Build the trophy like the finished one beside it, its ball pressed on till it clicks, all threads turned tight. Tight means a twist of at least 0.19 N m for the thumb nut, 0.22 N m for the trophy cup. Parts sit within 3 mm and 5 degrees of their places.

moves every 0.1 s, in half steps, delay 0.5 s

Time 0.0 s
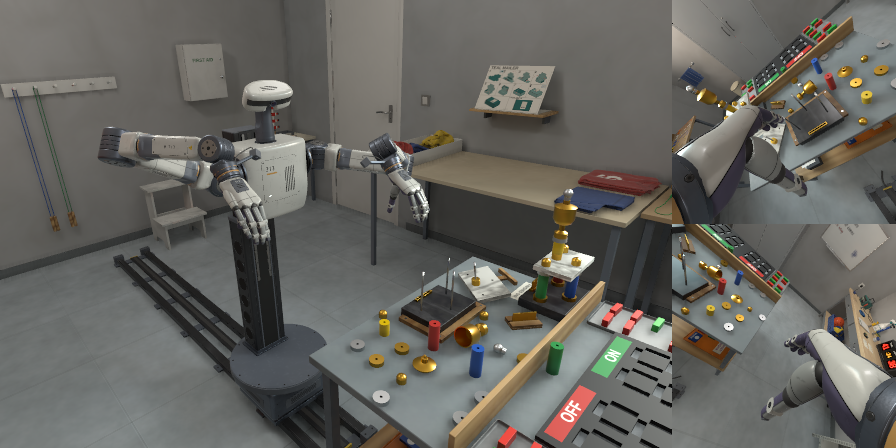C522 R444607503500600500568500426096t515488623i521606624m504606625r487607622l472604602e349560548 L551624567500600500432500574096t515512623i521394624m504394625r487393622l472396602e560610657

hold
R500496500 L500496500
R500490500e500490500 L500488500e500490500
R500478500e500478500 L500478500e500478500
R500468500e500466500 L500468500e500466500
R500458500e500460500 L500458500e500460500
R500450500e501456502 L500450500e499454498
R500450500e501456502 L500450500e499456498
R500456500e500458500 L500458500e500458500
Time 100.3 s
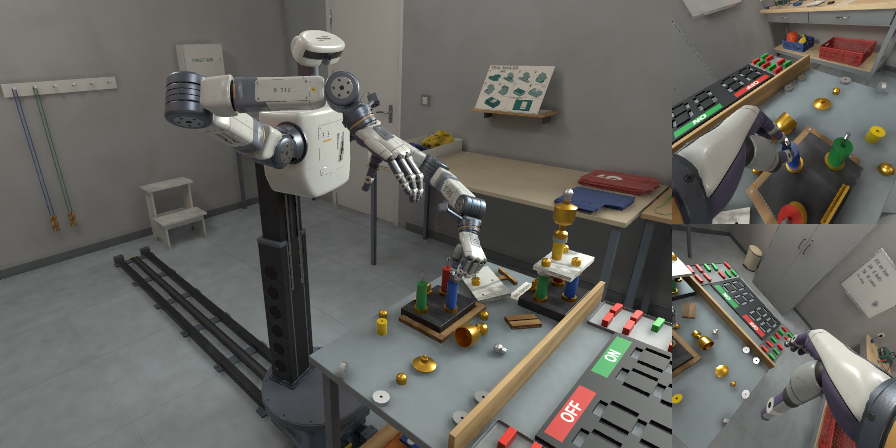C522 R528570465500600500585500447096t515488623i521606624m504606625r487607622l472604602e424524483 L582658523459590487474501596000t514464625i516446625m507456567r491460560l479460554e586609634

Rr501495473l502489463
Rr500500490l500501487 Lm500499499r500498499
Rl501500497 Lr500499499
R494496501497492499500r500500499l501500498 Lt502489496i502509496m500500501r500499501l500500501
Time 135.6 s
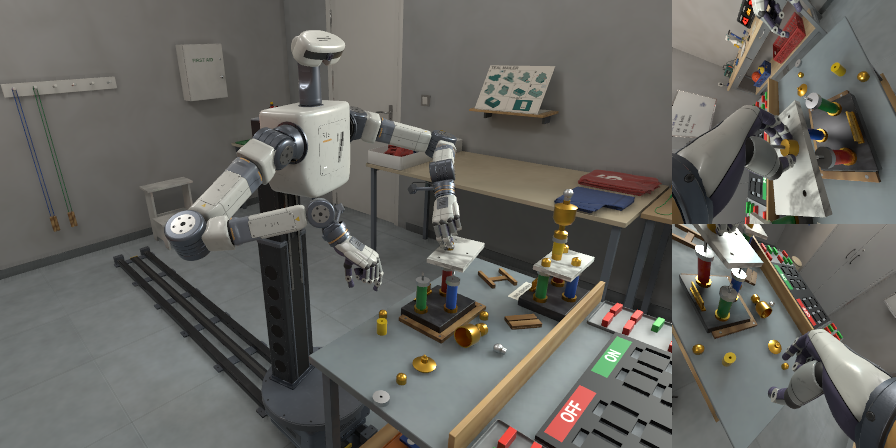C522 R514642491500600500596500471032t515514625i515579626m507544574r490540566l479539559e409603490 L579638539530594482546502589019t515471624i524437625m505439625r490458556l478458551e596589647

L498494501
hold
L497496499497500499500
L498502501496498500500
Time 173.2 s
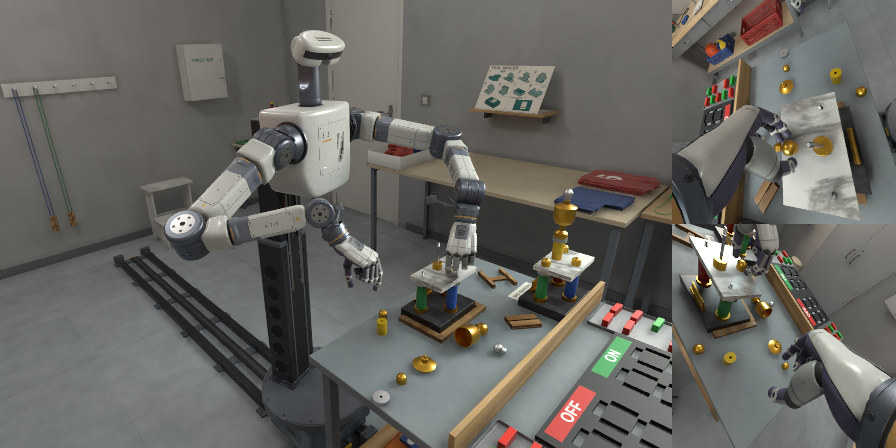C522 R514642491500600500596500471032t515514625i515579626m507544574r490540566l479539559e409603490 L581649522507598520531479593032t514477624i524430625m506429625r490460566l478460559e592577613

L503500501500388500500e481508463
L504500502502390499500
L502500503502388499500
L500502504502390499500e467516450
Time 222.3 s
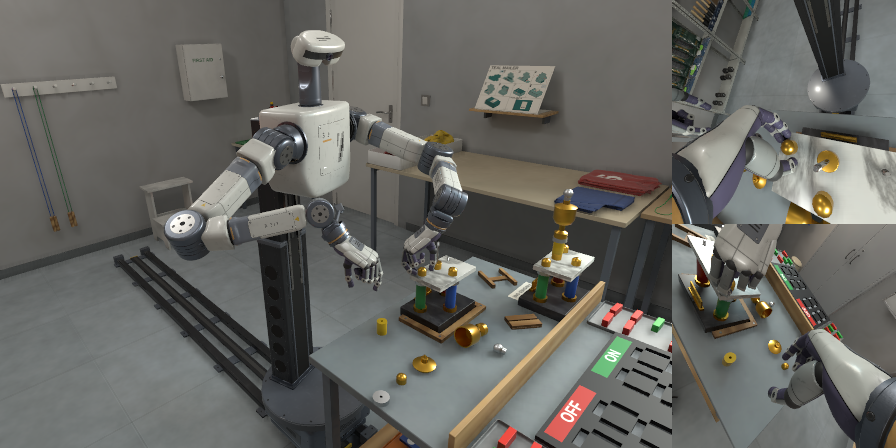C522 R514642491500600500596500471032t515514625i515579626m507544574r490540566l479539559e409603490 L559649524521598500598479497032t515477624i524430625m506430625r490460565l479461559e580589597

L502500499500396500500e506522527
L502500499500396500500
L503500498500394500500
L504500500500390500500
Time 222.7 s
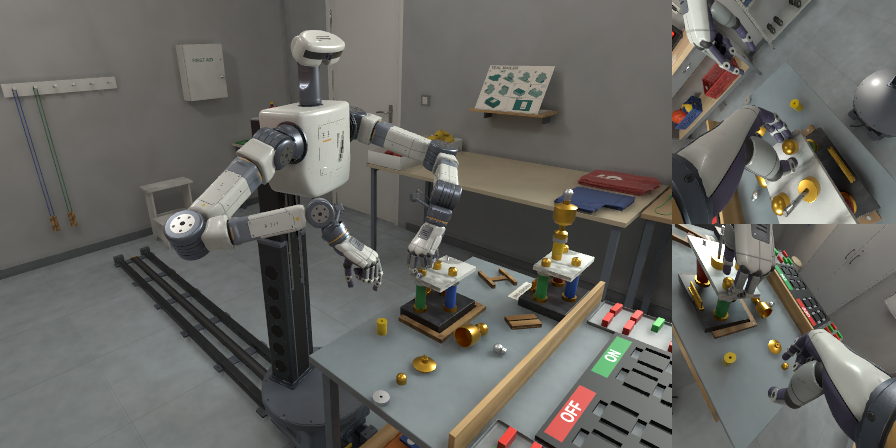C522 R514642491500600500596500471032t515514625i515579626m507544574r490540566l479539559e409603490 L559649523515598515570479568032t515477624i524430625m506430625r490460566l478461559e587590609

L503500501500390500500t500495500i500504500m500505500
L504502502500388500500
L503504501500402500500t500495500m500505500
L501504502502444499500t500495500i500504500m500505500
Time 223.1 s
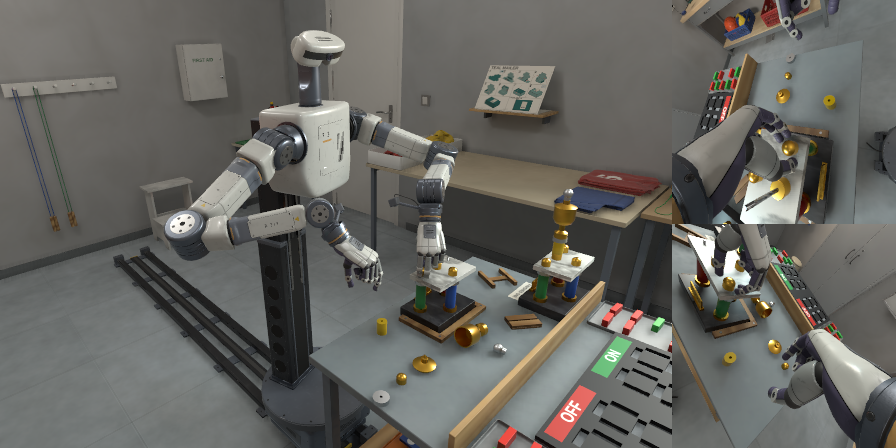C522 R514642491500600500596500471032t515514625i515579626m507544574r490540566l479539559e409603490 L559649523501598521504479598032t515477624i524430625m506430625r490460566l478461559e589592614

L500502500502494499500t501500500i500504500m500505500e499494494
L499502498502552499500t501500500i500504500m500505500e516482516
L498502497500590500500i500504501m500500499
L496502498501608502500t500498499i499500500m500501499
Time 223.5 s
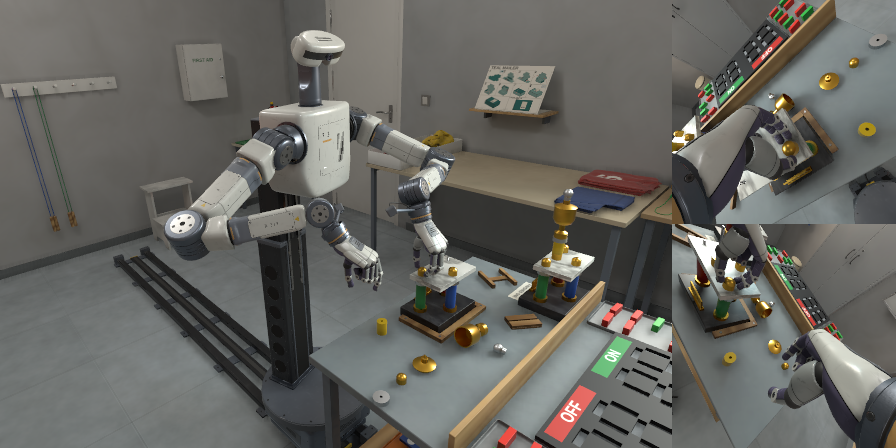C522 R514642491500600500596500471032t515514625i515579626m507544574r490540566l479539559e409603490 L559649524487598516440479577026t515474624i524433625m506433625r490460566l478461559e585597611

L495500499501610502500t499492498i499502499m500502499r500500499e521472520
L494500501498606501500t500487497i499505498m500506499r500500497l501499498
L496500500498604501500t500484496i499507498m500508498
L497500502498604501500i499507498r500500497l501499497
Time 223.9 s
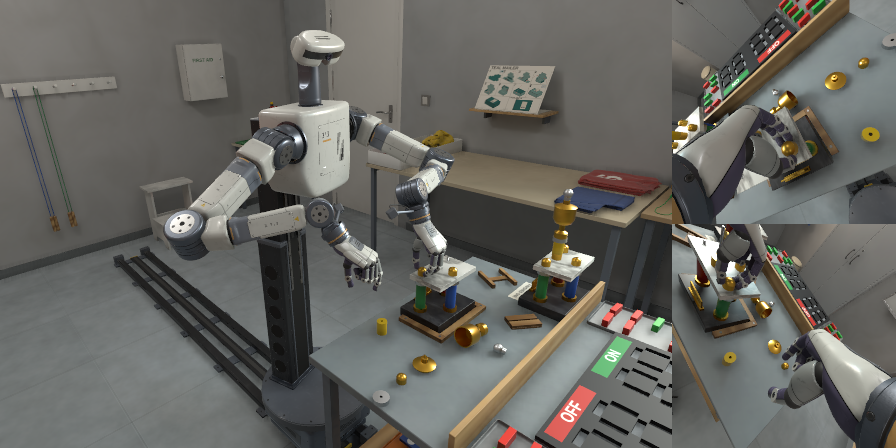C522 R514642491500600500596500471032t515514625i515579626m507544574r490540566l479539559e409603490 L559650523488598517440479577021t516474625i524437625m506439626r490460566l478461559e584597610

L497500502500604500500m499508497r500500497
L498500504500606500500t500487496r500500497l500500498
L498500504500608500500r500500497l500500498
L499502505500610500500
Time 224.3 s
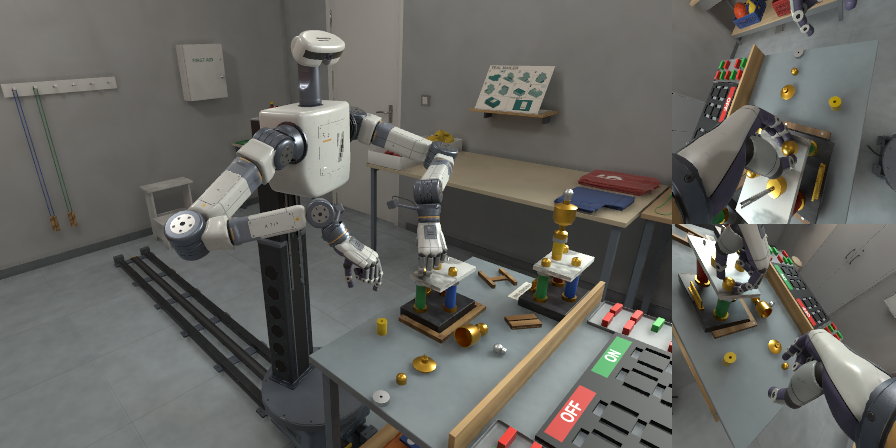C522 R514642491500600500596500471032t515514625i515579626m507544574r490540566l479539559e409603490 L559650523503598521512479597019t516472624i524437625m506438625r490460565l479461558e588592614

L499500505500610500500t499490497i499506498r500500497l500499498
L501500506500612500500t499492498i499505498m501507497l500499498e467484443
L503500505500610500500r500499498l500499498
L503500505500610500500t499491498l500499498
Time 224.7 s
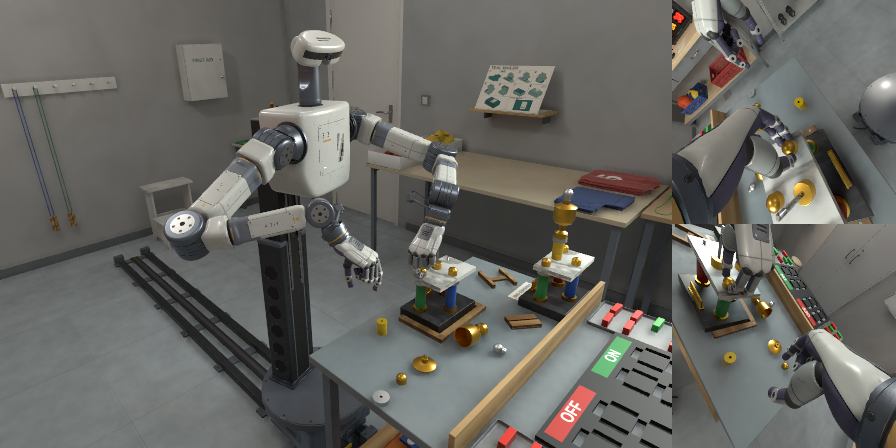C522 R514642491500600500596500471032t515514625i515579626m507544574r490540566l479539559e409603490 L558650523516598513576479561018t516470624i524437625m505438626r490460561l479460555e587591610

L505500504500610500500t499489498i499506499m500508497r499499499e466480453
L506500503500608500500t499490498i499505499m500507497r499499499
L506500503499602498500t499493498i500503499m500505498
L505500501499564498500t500498499i500501499m500502499r501500500
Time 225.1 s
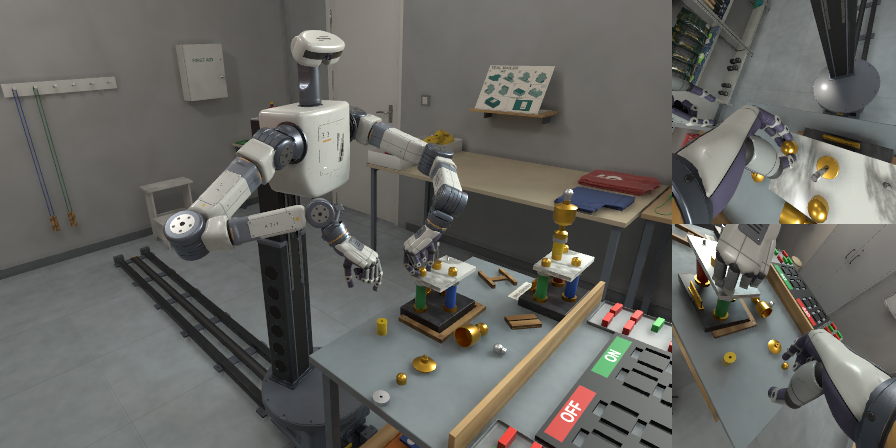C522 R514642491500600500596500471032t515514625i515579626m507544574r490540566l479539559e409603490 L558650524520598497597479487018t515471624i524437625m506438626r491460558l479459553e581590599

L504500500500524500500t501502500i500499500m500499500
Lt501504500i500497500m500497500
Lt501505500i500495500m500495500
Li500494500m500493499r499500503l500502504
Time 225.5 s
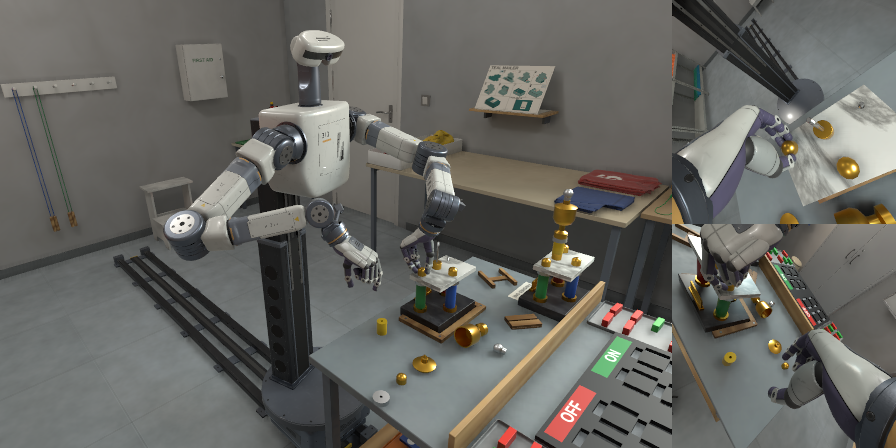C522 R514642491500600500596500471032t515514625i515579626m507544574r490540566l479539559e409603490 L558650524512598483558480421018t515471625i524437625m506437626r490459557l478458551e574586589

Li500496500r499501504l500501503
Lt499501500m500497499r499499505l501503504
Lr500500505l501501504
L498500501500494500500m500501500r500500504l500501504e502494499
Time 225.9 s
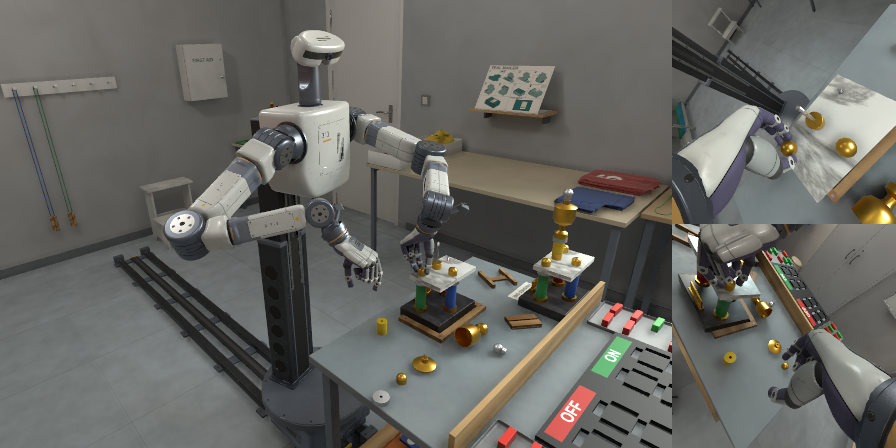C522 R514642491500600500596500471032t515514625i515579626m507544574r490540566l479539559e409603490 L559649524508598481542480411024t515474624i524435625m506434626r491459557l478458551e572585587

L497500499500456500500r500501503e508500507
L496498498499414498500r500500502l500500502
L496500498500394500500
L496500498500390500500r500500501
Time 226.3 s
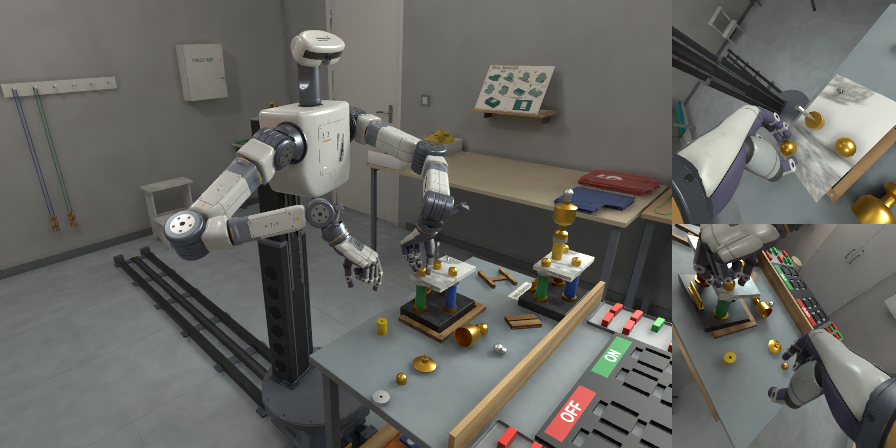C522 R514642491500600500596500471032t515514625i515579626m507544574r490540566l479539559e409603490 L559650524509598481542479412032t515477624i524430625m506429625r490459562l479461555e572585587

L499500498500390500500e535516549
L501500497500392500500
L501500497500392500500
L500500496500390500500e534506556
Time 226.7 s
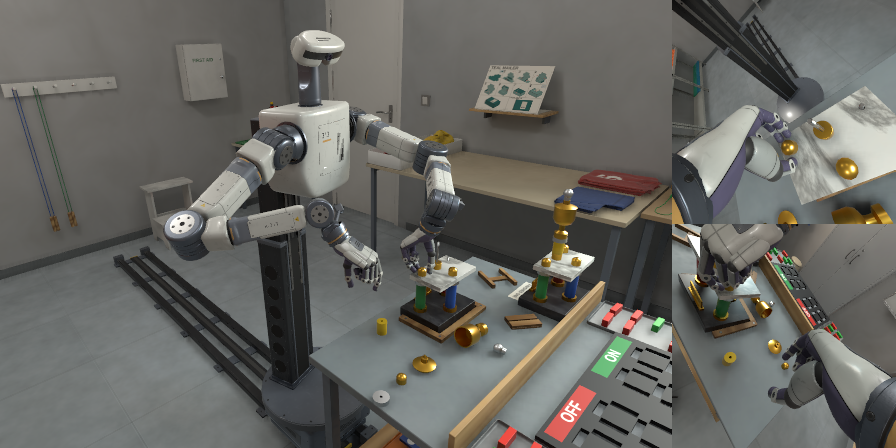C522 R514642491500600500596500471032t515514625i515579626m507544574r490540566l479539559e409603490 L558649524515598485567479429032t515477624i524430625m506429625r490460565l478461559e574586589

L502500496498390501500
L503500498498390501500
L502500499500394500500
L501500497500396500500
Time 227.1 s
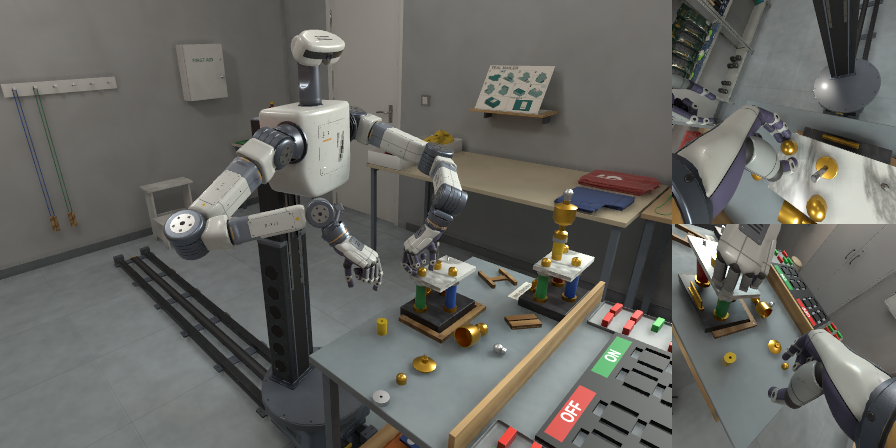C522 R514642491500600500596500471032t515514625i515579626m507544574r490540566l479539559e409603490 L558649524521598500598479499032t515477624i524430625m506429625r490460566l479461559e581590599

L503500498500396500500
L502500499500396500500
L504500500500394500500
L504500500500392500500t500496500i500503500m500503500
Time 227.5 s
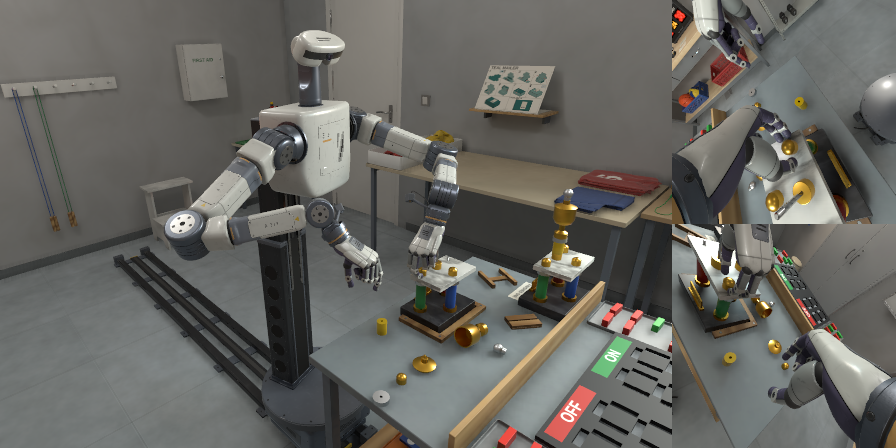C522 R514642491500600500596500471032t515514625i515579626m507544574r490540566l479539559e409603490 L559650524513598516561479576032t515477624i524430625m506430625r490460566l479461559e587591610

L504502500500390500500t500495500i500504500m500504500e481518474
L501504502500392500500t500495500m500505500
L501502502499426498500t500496500i500504500m500505500
L500502500t500496500i500504500m500504500
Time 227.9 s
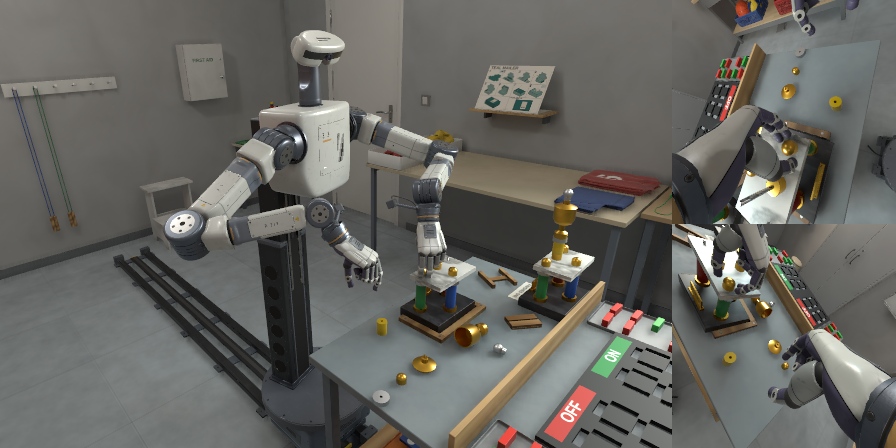C522 R514642491500600500596500471032t515514625i515579626m507544574r490540566l479539559e409603490 L559649524499598521492479597032t515477624i524430625m506430625r490460566l479461559e589591614

L499502498502530499500t500501500i500504500m500505500
L499502498503580501500i500504500m500505500e523476524
L497500499501604502500t501495499i499501500m500501500
L496500500500608500500t501488498i499503499m500502499r500500498l500499498
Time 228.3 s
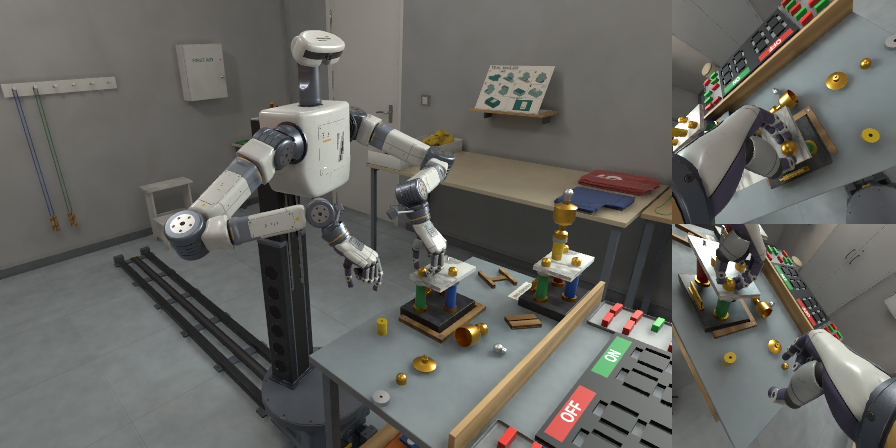C522 R514642491500600500596500471032t515514625i515579626m507544574r490540566l479539559e409603490 L559650524484598514427479565023t515473624i524434625m506434625r490460566l479461559e585596610

L493500500500610500500t501483496i499506498m500503498r500500497l501500497
L493500500500606500500i499508497m500505497
L496502500499602503500t501485496i499510497m500507497r500500497l501499497
L496502500499604503500m500508497r500500497l501500498
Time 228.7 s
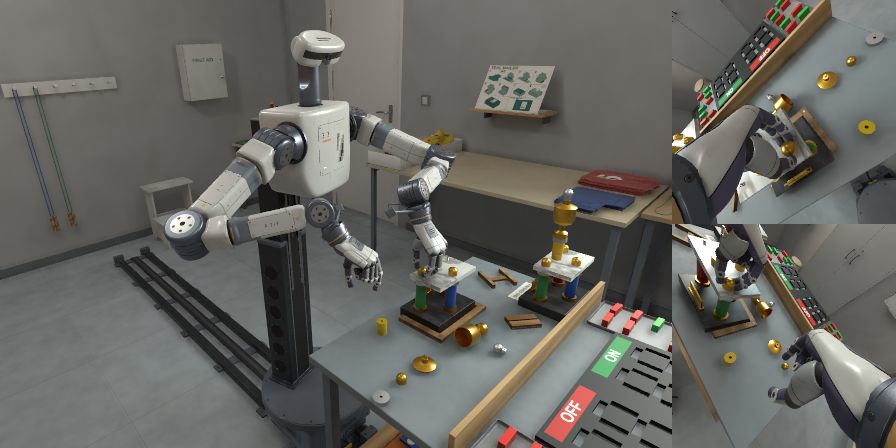C522 R514642491500600500596500471032t515514625i515579626m507544574r490540566l479539559e409603490 L559650523488598517442479578021t515473625i524437625m506438626r490460566l479461559e586595611

L495500503500604500500l500500498
L496500505500608500500r500500497l500500498
L496500505500610500500e477494456
L499500505500610500500i498508498r500499497l500499498
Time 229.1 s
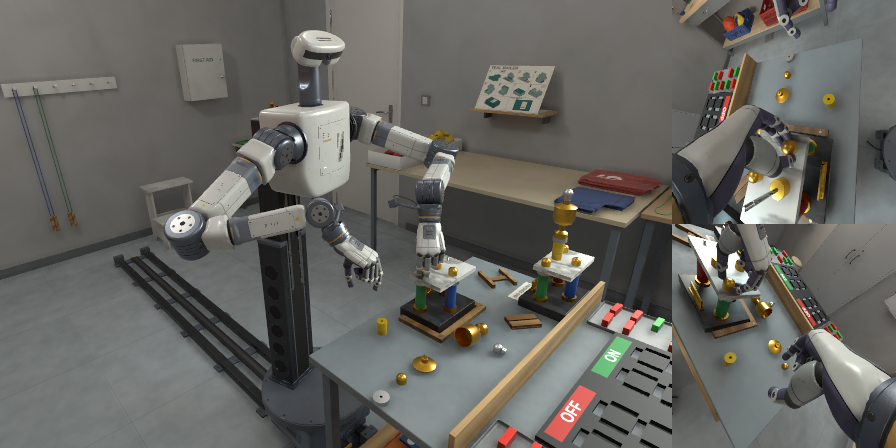C522 R514642491500600500596500471032t515514625i515579626m507544574r490540566l479539559e409603490 L559650524504598521514478597018t514470624i524436625m506437625r490460564l479461557e589591614

L499500505500610500500
L501500506500610500500
L501500506500610500500m500507497r499499498l500499499e466484448
L503500505500608500500
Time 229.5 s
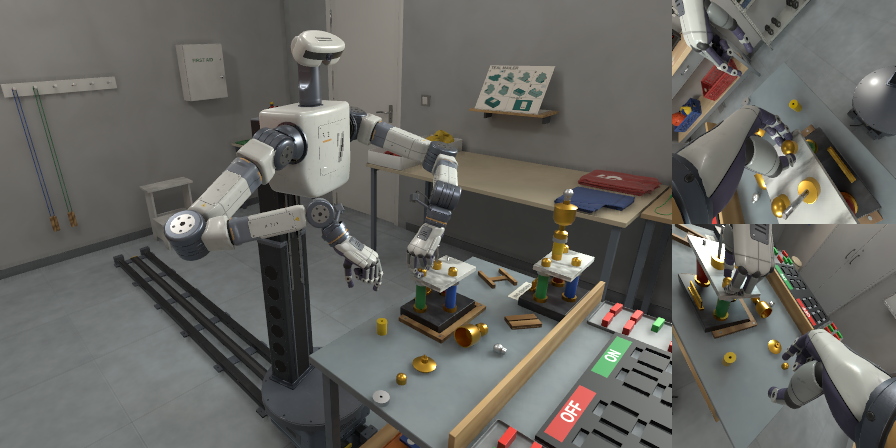C522 R514642491500600500596500471032t515514625i515579626m507544574r490540566l479539559e409603490 L558650523518598511583479551018t514470625i524437625m506437625r490460560l479460554e586591608

L503500505502610499500e468476456
L505500504502608499500t502486496r500499499l500499499
L504500502500580500500t501493498i499504499m500503499
L504500502500540500500t500501500i500499500m500499500r500500501l500500501
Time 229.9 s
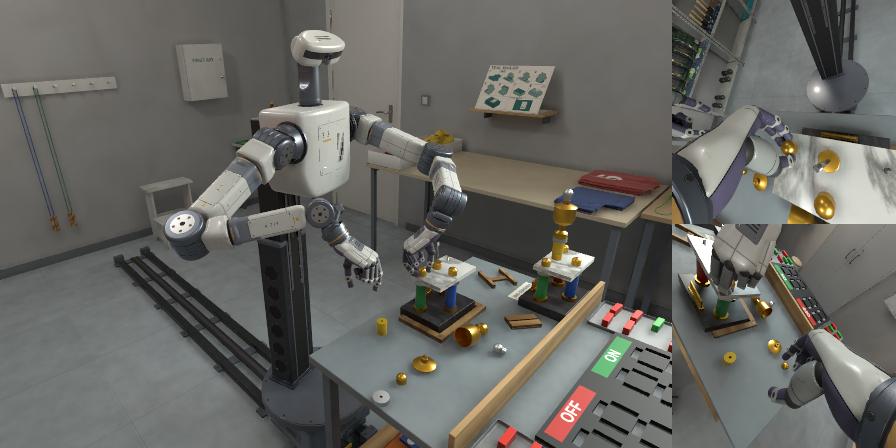C522 R514642491500600500596500471032t515514625i515579626m507544574r490540566l479539559e409603490 L558650524520598494595479475018t514470625i524436626m506437625r490459558l479460552e580589597

Lt500502500i500498500m500497500r500501501l500501501
Lt500504500i500496500m500495500
Lt501506500i500493500m500492500r500500502l500500501
Li500495500r500500504l500500503
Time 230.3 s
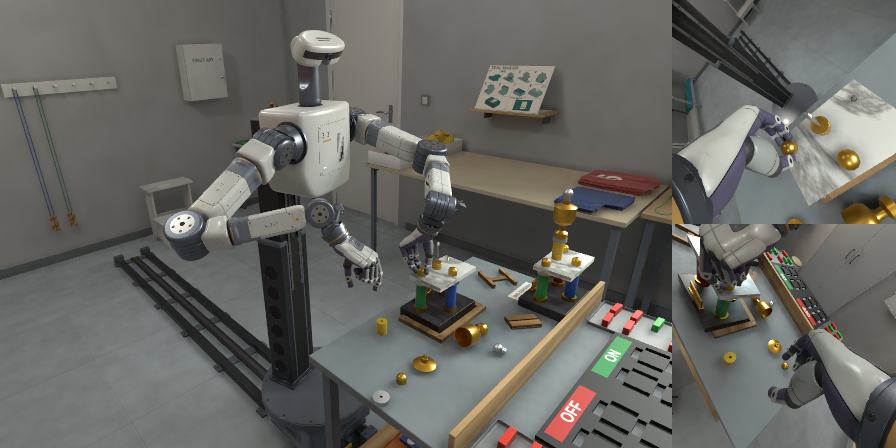C522 R514642491500600500596500471032t515514625i515579626m507544574r490540566l479539559e409603490 L558650524511598482550479416018t514470625i524436626m506438625r490458556l478458551e573585588

Lt501503500m501497500r500501503l501502505
Lt501500500r500502504l501501503
Lt500499500r500502503
L499498498500472500500r500501503l500500502
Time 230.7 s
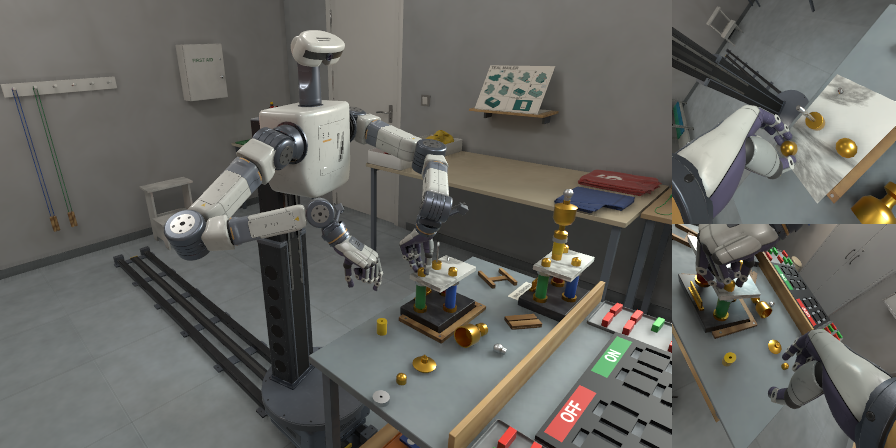C522 R514642491500600500596500471032t515514625i515579626m507544574r490540566l479539559e409603490 L559650524509598481542479411025t514474625i524433626m506434625r490459557l478459552e573584587

L498496497500430500500r500500502e512508514
L498498497500400500500
L498500497498392501500r500499501l500500501
L498500497498390501500r500499501l501500501e536518551
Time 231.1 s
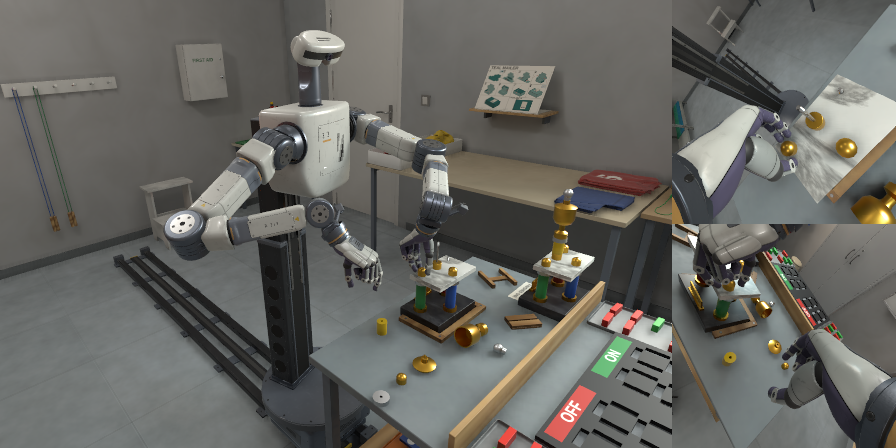C522 R514642491500600500596500471032t515514625i515579626m507544574r490540566l479539559e409603490 L559650524509598481542479412033t515477625i524429626m507429625r490460562l478460556e573584587

L498500497498390501500r500499501
L500500496501390502500r500500501e536510555
L500500496501390502500r500500501l500501501
L502498496500392500500
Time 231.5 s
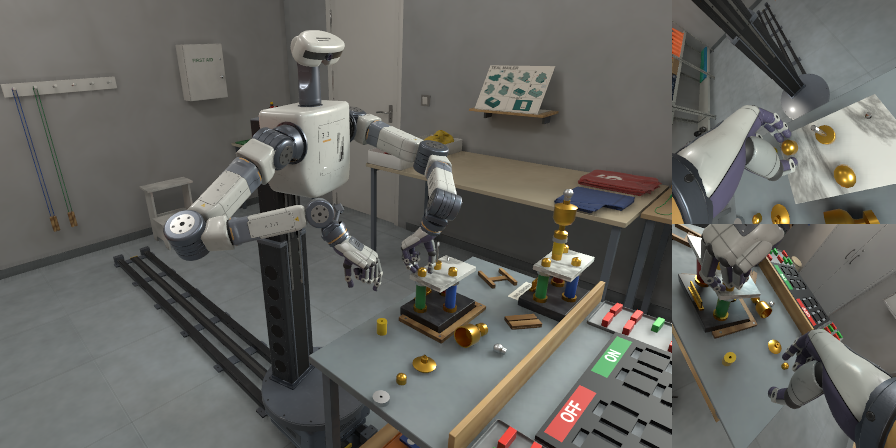C522 R514642491500600500596500471032t515514625i515579626m507544574r490540566l479539559e409603490 L558649524517598487575479437032t515477625i524429626m507430625r490461564l478460558e575586590

L501500497500390500500
L502500499500392500500e525492543
L502500499498394501500e515506535
L503500498500396500500e504522528
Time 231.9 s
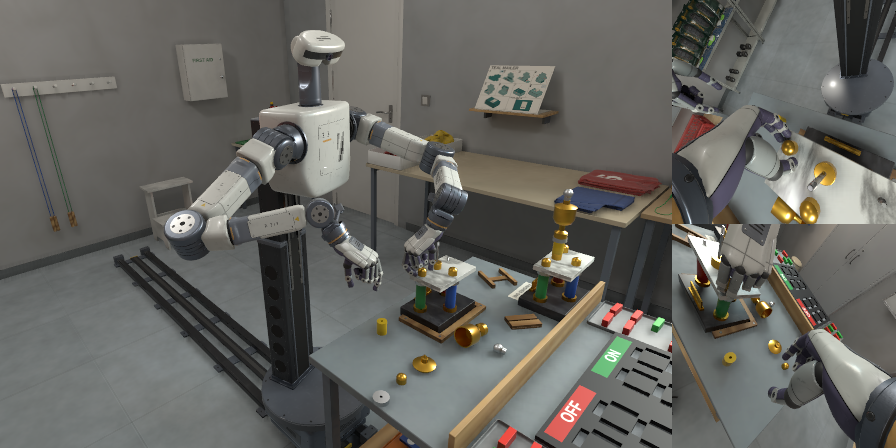C522 R514642491500600500596500471032t515514625i515579626m507544574r490540566l479539559e409603490 L559649523520598505596479520032t515477625i524429626m507430625r490460566l479460559e582589601

L503502498500396500500
L503500498500394500500
L503500501500392500500
L503500501500390500500t500494500i500506500m500505500
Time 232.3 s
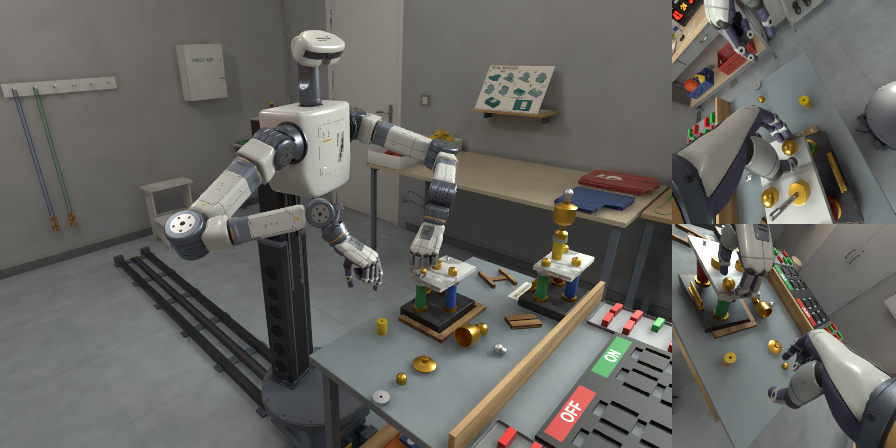C522 R514642491500600500596500471032t515514625i515579626m507544574r490540566l479539559e409603490 L559649523513598517560479577032t515477625i524429626m507430625r490460566l479461560e588589611

L503502501502390499500
L503504501502408499500t500494500i500506500m500505500e476518466
L501504502502452499500t500495500i500506500m500505500
L500502500500506500500t500500499i500506500m500505500
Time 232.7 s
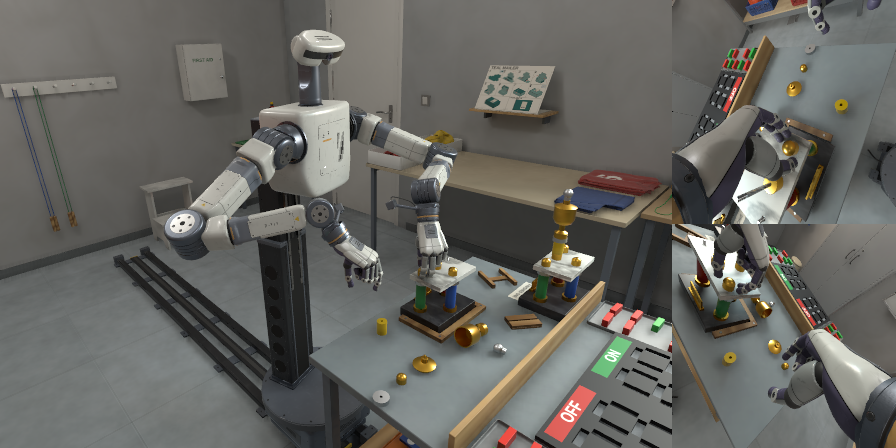C522 R514642491500600500596500471032t515514625i515579626m507544574r490540566l479539559e409603490 L559649523498598521491479597032t515477625i524429626m507430625r490460566l479461560e588593614

L499502498500560500500i500506500m500506500
L497502499500596500500t501494499i499502499m500501499
L496502500500610500500t501487497i499504498m500502498r500499498l500499498e524472526
L494502501500610500500t501482495i498506497m499504497r500500497l501500497
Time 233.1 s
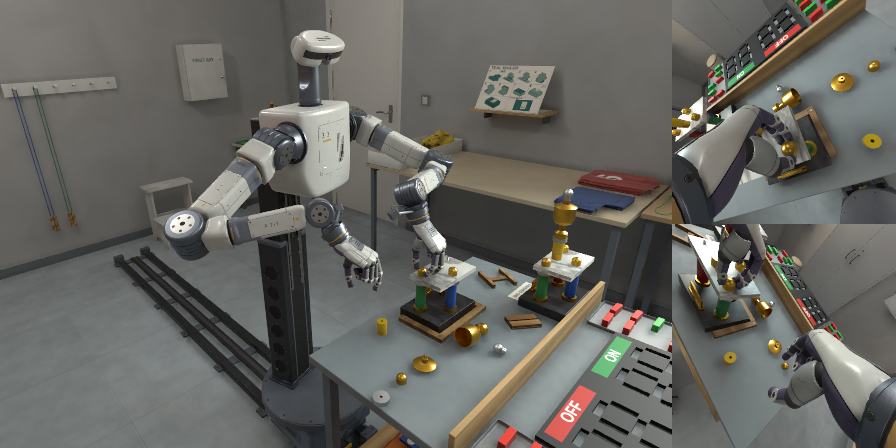C522 R514642491500600500596500471032t515514625i515579626m507544574r490540566l479539559e409603490 L559650523484598513426479564022t515472625i524435626m507434625r490460566l479461560e584598609

L496500500500608500500i498508497l501499497
L497500499500604500500t501485496i498509497m499506497r500500497l501499497
L497500499498602501500r500500497
L498500501498604501500l500500498
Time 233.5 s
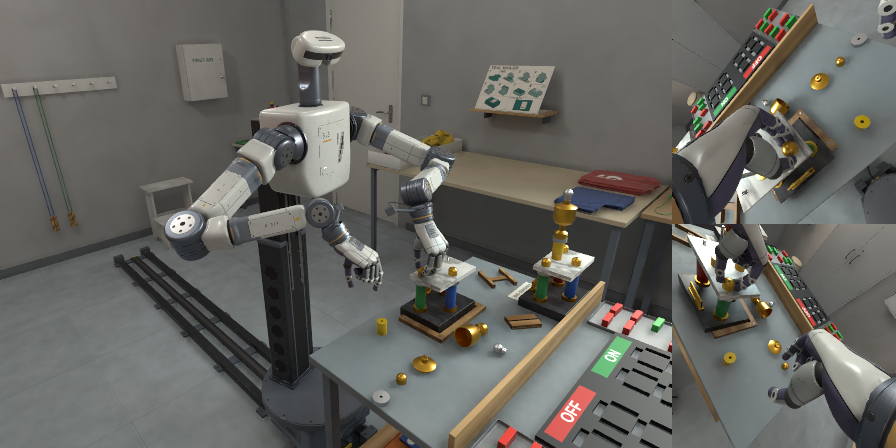C522 R514642491500600500596500471032t515514625i515579626m507544574r490540566l479539559e409603490 L559650523491598519459479589019t515472625i524438626m507438626r490460566l479461560e586597612

L498500501500606500500m500506498r500500497l500500498
L498500501500608500500
L499500503500610500500t500486496i499510497r500499497l500499498
L499500503500610500500e469488442
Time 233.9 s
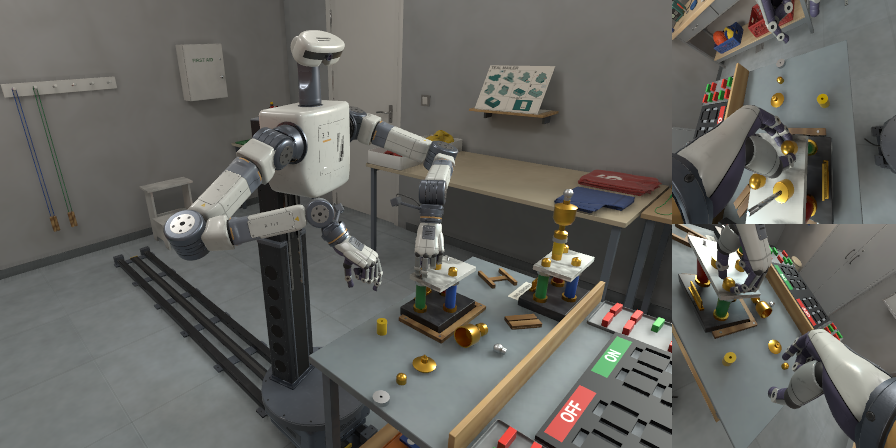C522 R514642491500600500596500471032t515514625i515579626m507544574r490540566l479539559e409603490 L558650524508598520534479592017t515470624i524437626m506437625r490460562l479460556e588592614

L500500504500612500500
L502500503500612500500r500499498l500499498
L502500503502610499500e463478443
L502500503502612499500
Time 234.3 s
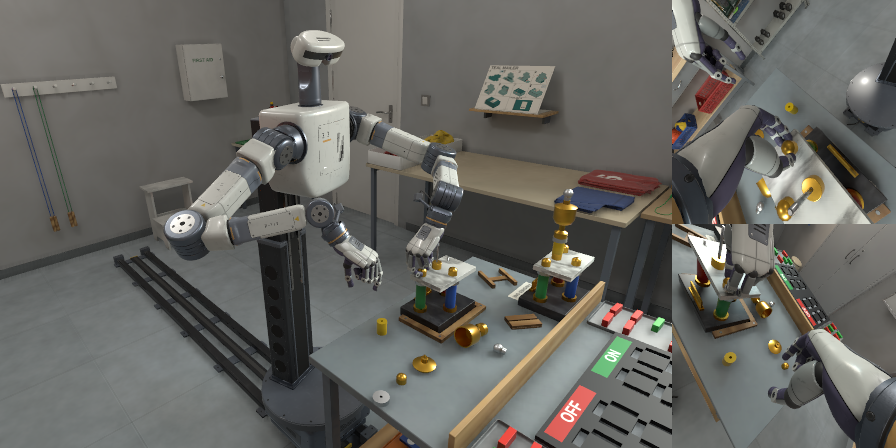C522 R514642491500600500596500471032t515514625i515579626m507544574r490540566l479539559e409603490 L558650524519598509588479542017t515470624i524437626m506438625r490460559l479460554e585592607

L504500502501612497500t499486496r499499499
L504500502501598497500t499491498i499506499m500504499
L503500501502558499500t500498500i500502500m500501500r500500501
Lt500502500i500499500m500498500r501501500
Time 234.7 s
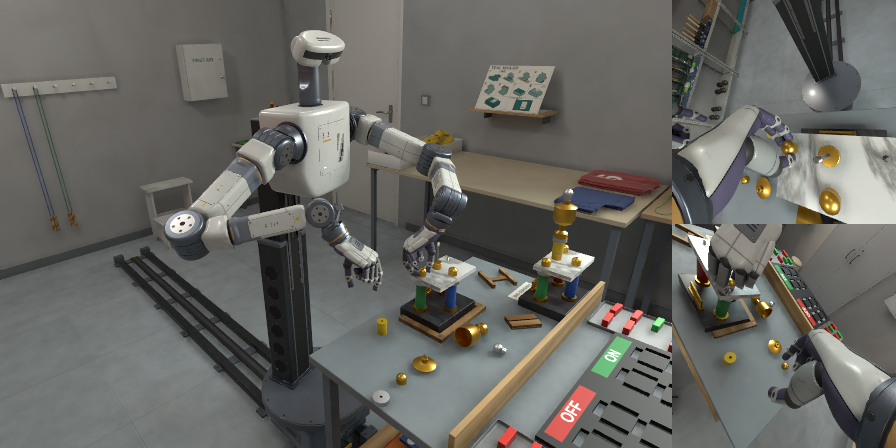C522 R514642491500600500596500471032t515514625i515579626m507544574r490540566l479539559e409603490 L558650524519598492591480465017t515470624i524437626m506438625r490459557l478458552e579590596

Lt499503500i500497500m500496500
Lt499506499i500493499m500493499r500500501l500501501
Lt499506500i499493499m500493500r499500504l500502504
Lt500504500i499496499m501496500r499501504l500501503
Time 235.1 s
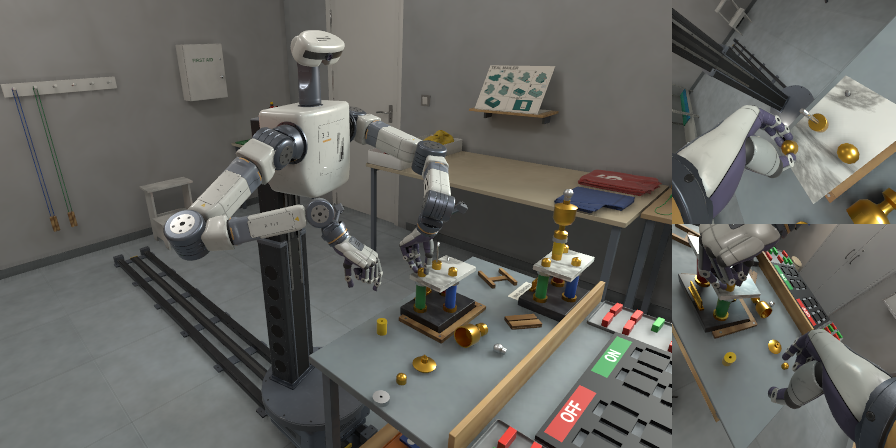C522 R514642491500600500596500471032t515514625i515579626m507544574r490540566l479539559e409603490 L558650524510598481550479416017t515470624i524437626m506438625r490458556l478458551e573586588

Lt500501500r500501506l501502506
Li500501500l500500503
L500500500500490500500r500500504l500500503e504494502
L500498500500458500500l500500502e510500510
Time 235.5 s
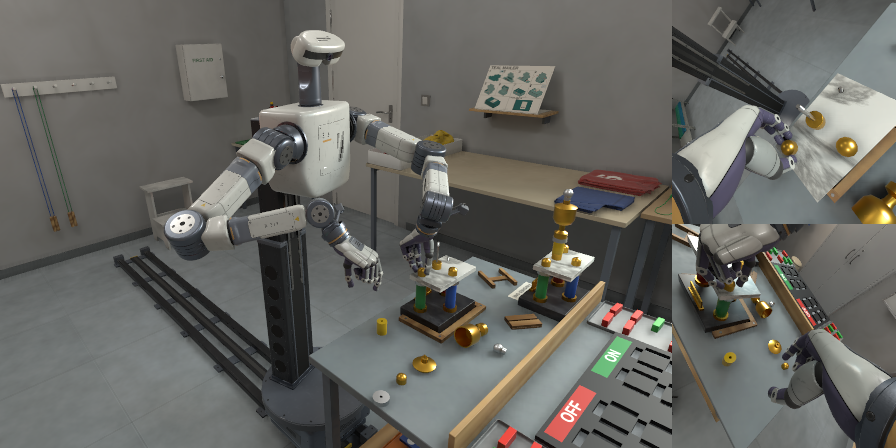C522 R514642491500600500596500471032t515514625i515579626m507544574r490540566l479539559e409603490 L558650524508598481542480412027t515474624i524432626m506433625r491459557l478459551e572585587

L499496498500426500500r500500502
L499498498500412500500r500500502
L499500498500412500500l501500501
L499500498500412500500e528512537
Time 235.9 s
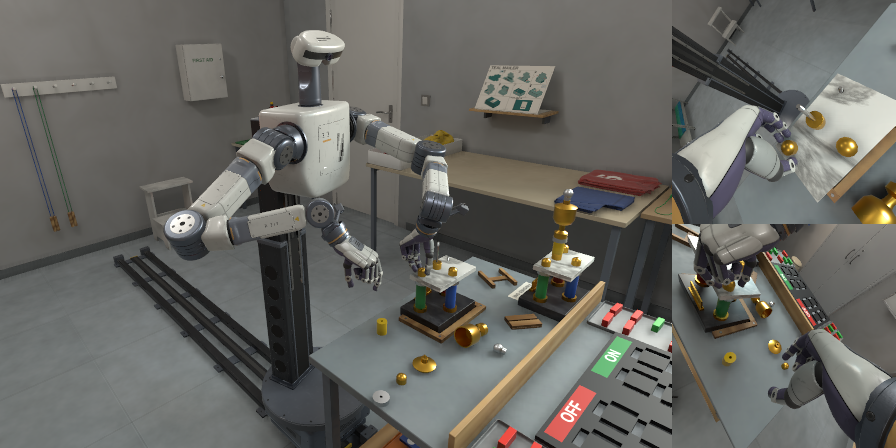C522 R514642491500600500596500471032t515514625i515579626m507544574r490540566l479539559e409603490 L558650524509598481543480412032t515477624i524429625m506430625r490460563l478460557e572585587

L498500497500412500500
L499500498498412501500
L501500497497412506500
L506500499494412522500e533526569
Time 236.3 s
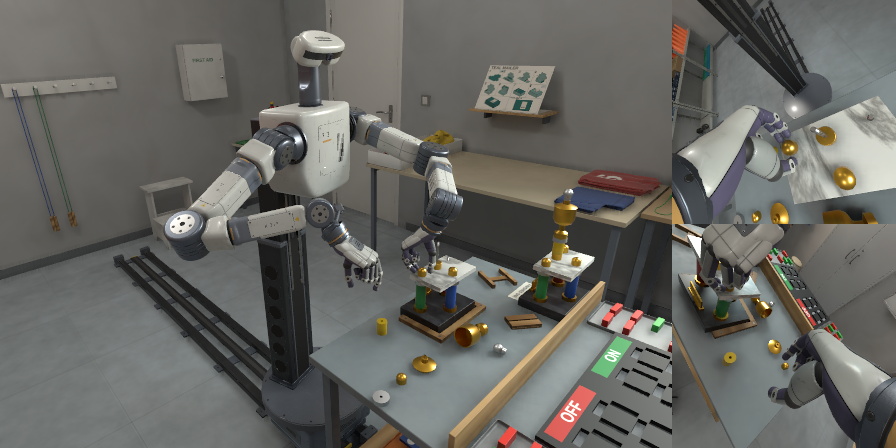C522 R514642491500600500596500471032t515514625i515579626m507544574r490540566l479539559e409603490 L558649524517598488581479445032t515477624i524430625m507430625r490460566l478461559e575587591

L508502502488412535500t500499500
L510506506481412539500t501488498i499505499m500505499r500500499l500500499
L508508507478422533500t500496500i500504500m500505500r499500500l500500501
L503506505484454521500t500497500i500504500r499500500
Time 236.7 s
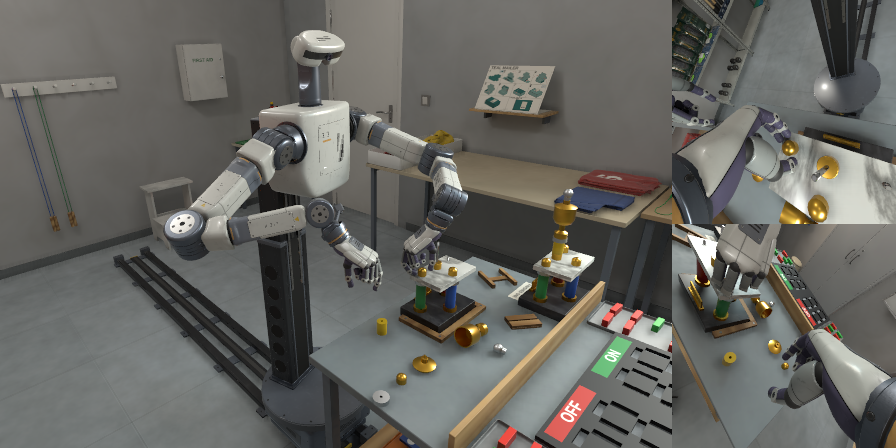C522 R514642491500600500596500471032t515514625i515579626m507544574r490540566l479539559e409603490 L558649524521598499598479497032t515477624i524430625m507430625r490460566l479461559e581590599

Lt500505501i500498501m500504501
Lt501494499i500503499m500503499r500500499l500500499
Lt502483495i499508498m499508497r501500497l500500497
Li499508498m499506497l501500497
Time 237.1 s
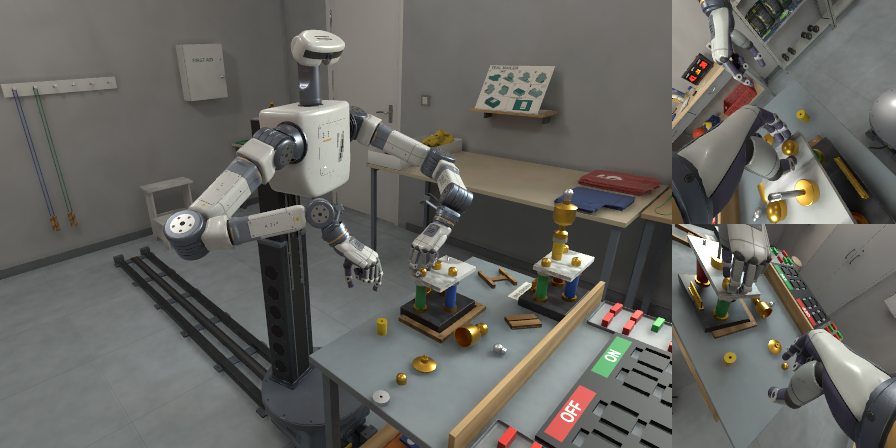C522 R514642491500600500596500471032t515514625i515579626m507544574r490540566l479539559e409603490 L559650524497600496576505564024t515471624i523432625m507432625r490460566l479461559e587598617

L501500502500510500500t501482494i499507498m499507497r500500497
L502500499502536499500t501480493i499509497m500509496r500500497l501499498
L501500497502558499500t501478492i499511496m500511495l501500498
L500498496500568500500t501478492i498512496r500500497l500500498e480482429
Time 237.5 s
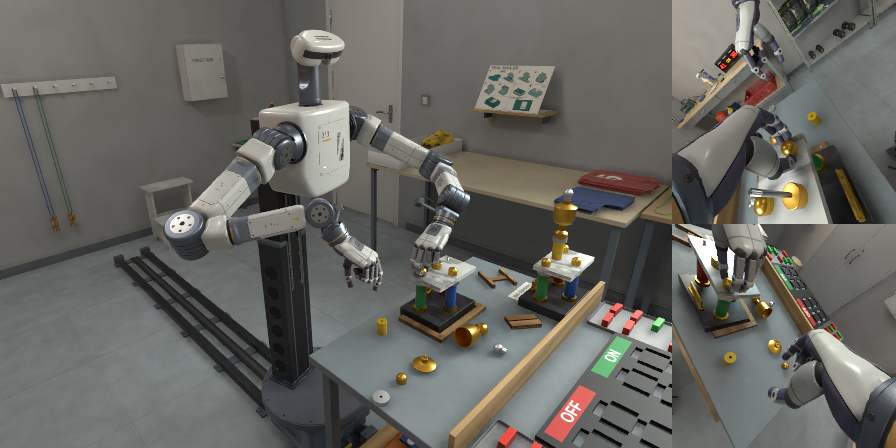C522 R514642491500600500596500471032t515514625i515579626m507544574r490540566l479539559e409603490 L559651524492599491567512573022t515472624i524434625m507436625r489460566l478461559e588603625

L499498498498572501500t500473489i498515495m500513494r500500497l500500498
L497498499500572500500t499470487i498517494m500514494l500500498
L497498502500572500500t500468485i498519493m500514493r500499497l500499498
L497498502500574500500t499468485m500514494l500499498e456458410
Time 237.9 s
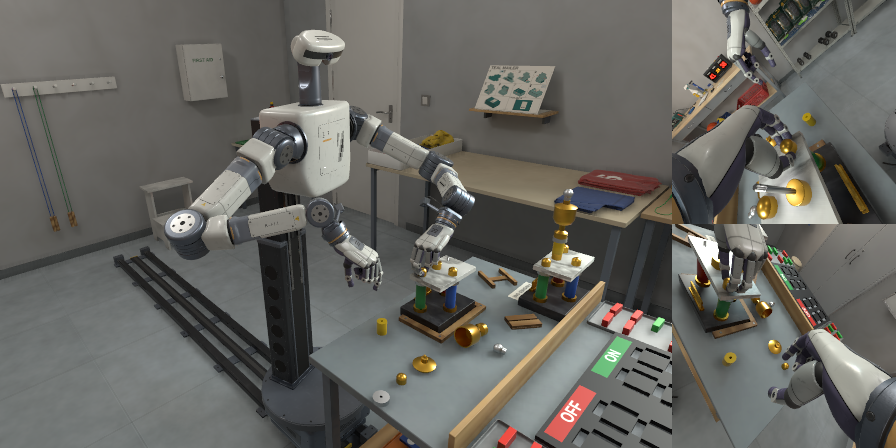C522 R514642491500600500596500471032t515514625i515579626m507544574r490540566l479539559e409603490 L559651524491599493578512561017t517468623i524435625m506437624r490460562l479460556e587603622

L498498504502572499500
L499498503501572497500m500513494r500499499l500499499
L500498504500564500500
L501498506502538499500
